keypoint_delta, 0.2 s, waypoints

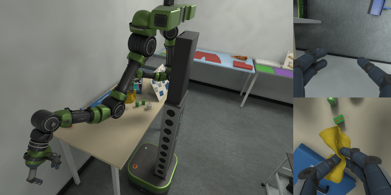R -106 822 1303, 1 100 -1, 33 -1 -95, 0, tips 0 -8 145, 12 5 147, -12 5 147. L -367 643 373, 0 100 0, -35 0 -94, 55, tips 0 37 146, 12 -36 147, -12 -35 147. Base. Camera 1014, 3 56 83, 100 -6 0

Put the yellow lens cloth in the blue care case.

R500501537501500501498500500t500529481i500475485m500474485 L500500500498500496501500504t500501500i500500500m500500500 B500500500
